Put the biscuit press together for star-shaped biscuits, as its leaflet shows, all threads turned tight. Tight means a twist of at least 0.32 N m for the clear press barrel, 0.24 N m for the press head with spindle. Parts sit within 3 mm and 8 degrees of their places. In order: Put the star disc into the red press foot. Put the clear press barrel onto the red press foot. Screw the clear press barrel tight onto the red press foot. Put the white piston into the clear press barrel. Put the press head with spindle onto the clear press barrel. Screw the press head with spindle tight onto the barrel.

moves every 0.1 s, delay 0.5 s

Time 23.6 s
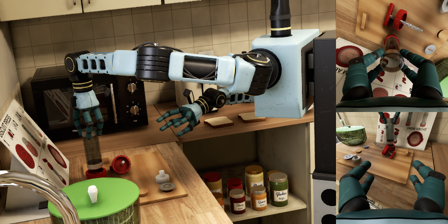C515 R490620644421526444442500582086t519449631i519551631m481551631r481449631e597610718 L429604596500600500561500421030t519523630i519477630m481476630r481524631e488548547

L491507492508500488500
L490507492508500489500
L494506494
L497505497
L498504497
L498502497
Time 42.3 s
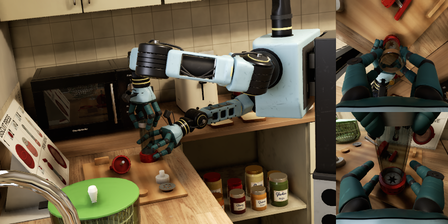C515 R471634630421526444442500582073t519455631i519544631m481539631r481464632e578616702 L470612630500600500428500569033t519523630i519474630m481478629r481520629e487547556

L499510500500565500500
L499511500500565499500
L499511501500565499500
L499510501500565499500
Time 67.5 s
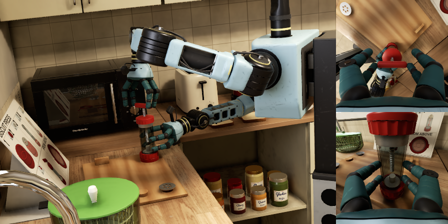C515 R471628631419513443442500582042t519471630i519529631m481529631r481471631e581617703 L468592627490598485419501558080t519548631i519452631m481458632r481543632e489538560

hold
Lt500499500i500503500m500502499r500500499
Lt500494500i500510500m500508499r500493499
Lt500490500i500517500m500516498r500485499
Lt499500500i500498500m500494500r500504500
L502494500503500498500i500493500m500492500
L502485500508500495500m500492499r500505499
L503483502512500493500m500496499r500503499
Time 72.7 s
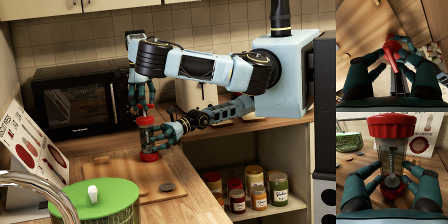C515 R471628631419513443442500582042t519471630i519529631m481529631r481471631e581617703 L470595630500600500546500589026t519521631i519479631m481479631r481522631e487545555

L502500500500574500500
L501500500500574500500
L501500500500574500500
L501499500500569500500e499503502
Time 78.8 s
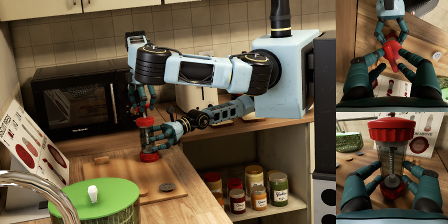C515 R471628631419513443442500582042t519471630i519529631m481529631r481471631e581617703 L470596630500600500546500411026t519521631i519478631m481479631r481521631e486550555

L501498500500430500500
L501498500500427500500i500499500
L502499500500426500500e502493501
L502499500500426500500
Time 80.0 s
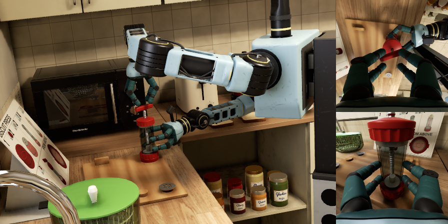C515 R471628631419513443442500582042t519471630i519529631m481529631r481471631e581617703 L470590630500600500591500542025t519521631i519479631m481479631r481521631e488544556

L501499500500426500500
L501499500499426500500
L501499500499425500500
L501499500500425500500e504490503
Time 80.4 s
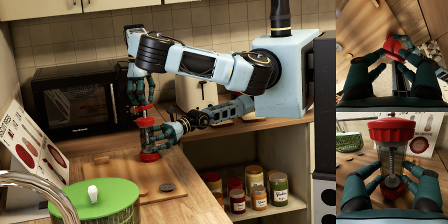C515 R471628631419513443442500582042t519471630i519529631m481529631r481471631e581616703 L470590630500600500530499595025t519521631i519479631m481479631r481521631e488541555

L502499500500425500500
L502499499500426500500
L502499500500426500500
L501500500500426500500
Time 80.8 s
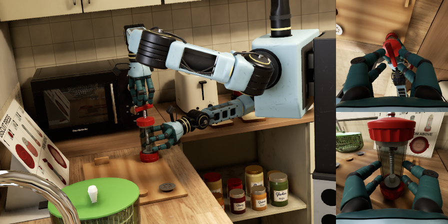C515 R471628631419513443442500582042t519471630i519529631m481529631r481471631e581616703 L470590630500600501451500587025t519521631i519479631m481479631r481521631e490539555

L501499500500426500500e505489504
L501499500500438500500
L501499500500460500500
L502499500500480500500
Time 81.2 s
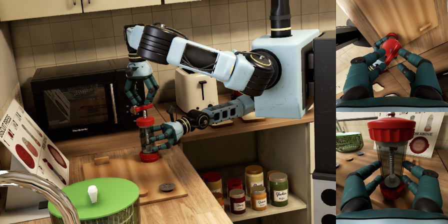C515 R471628631419513443442500582042t519471630i519529631m481529631r481471631e581617703 L470590630500600500403500523025t519521631i519479631m481479631r481521631e491536556

hold
hold
hold
hold
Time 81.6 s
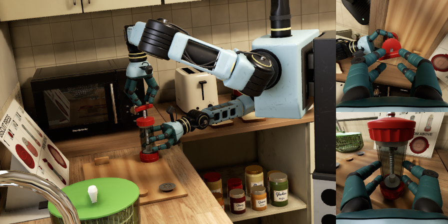C515 R471628631419513443442500581042t519470630i519529631m481529631r481471631e581617703 L470590630500600500415500447025t519521631i519479631m481479631r481521631e492532556

L501506500500502500500
L501511500500504500500
L501515499500505500500
L502515499500508500500
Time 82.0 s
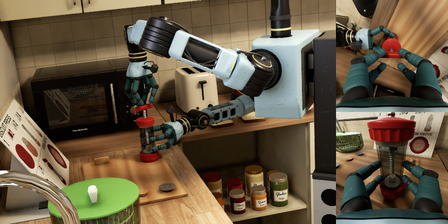C515 R471628631419513443442500582042t519470630i519529631m481529631r481471631e581617703 L470590630500600500426500433025t519521631i519479631m481479631r481521631e493532556

L502511500500523500500
L502507500500541500500
L501503500500557500500
L501502500500565500500e496508500
L501501500500569500500
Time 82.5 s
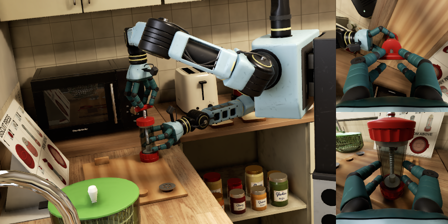C515 R471628631419513443442500582042t519470630i519529631m481529631r481471631e581617703 L470593630500600500424500435025t519521631i519479631m481479631r481521631e492533556

L502500500500571500500
L502500500500572500500t500501500
L501500499500572500500
L501500499500572501500t500501501
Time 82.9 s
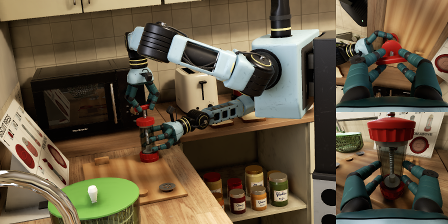C515 R471628631419513443442500582042t519470630i519529631m481529631r481471631e581617703 L470596630500600500406500466025t519521631i519479631m481479631r481521631e491536556

L501500499501572500500e497508499
L501500500501572500500
L501501500500572500500
L501500500500572501500
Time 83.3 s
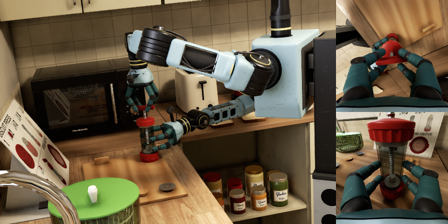C515 R471628631419513443442500582042t519470630i519529631m481529631r481471631e581617703 L470596630500600500409500541025t519521631i519479631m481479631r481521631e490538556

L501500500500572501500m500498501
L502500500500572500500e498506500
L501500500500572500500t499499500
L501500500501572500500t499499499
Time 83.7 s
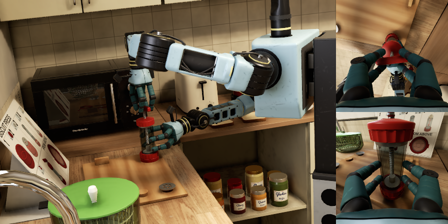C515 R471628631419513443442500582042t519470630i519529631m481529631r481470631e581617703 L470596630501600500465500594026t519522632i519479631m481480631r481521631e489541555

L501500500501572500500
L501500499500572500500m500499500
L501500499500570500500e499505501
L501500500500558500500
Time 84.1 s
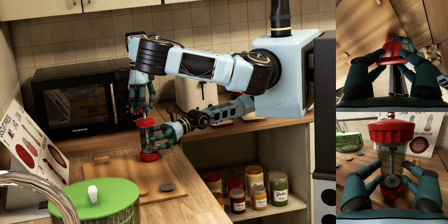C515 R471628631419513443442500582042t519470630i519529631m481529631r481470631e581616703 L470596630500600500543500590026t519522632i519479631m481479631r481521631e488544555

L501500500500544500500t501500500
L502500500500533500500
L502500500500528500500
L501500500500526500500
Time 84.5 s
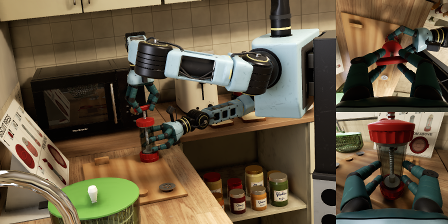C515 R471628631419513443442500582042t519470630i519529631m481529631r481470631e581616703 L470596630500600500594500533026t518521631i519479631m481479631r481521631e487546555

L501500500500525500500
L501500500500525500500m500499500
L501500500500525500500
L501500500500525500500t499500500
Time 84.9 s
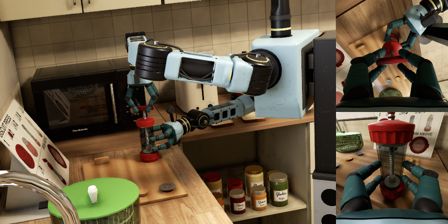C515 R471628631419513443442500582042t519470630i519529631m481529631r481470631e581617703 L470597630500600500597500477026t519521631i519479631m481479631r481521631e487547555

L501500500500525500500m500498500
L501500500500521500500
Ri500475492m500473490r500529490 L501500500500516500500
R501499500500500500500 L501499500500499500500
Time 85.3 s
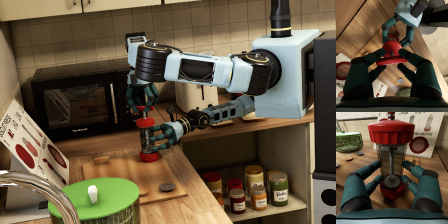C515 R471628631419513443442500582042t519470630i519529631m481529630r481470631e581617703 L470597630500600500587500451025t519521631i519479631m481479631r481521631e487548555

hold
Lt499501501
hold
hold
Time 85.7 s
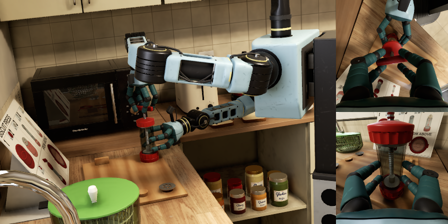C515 R471628631419513443443500582042t519470631i519528630m481528630r481470631e581617702 L470597630500600500571500430025t519521631i519479631m481480631r481521631e486549555

Rt500517496i500477493m500476492r500526492 L502490500500495500500t499502500i500498500m500496500r500503500
Rt500508499i500490498m500489498r500512498 L502481500500491500500t499505500i500496500m500494500r500505500
Rt500499500i500501500m500501500r500499500 L502469500500491500500t500505500m500494500r500504500
Rt500497500i500502500m500502500r500497500 L502463500t500504499m500497500
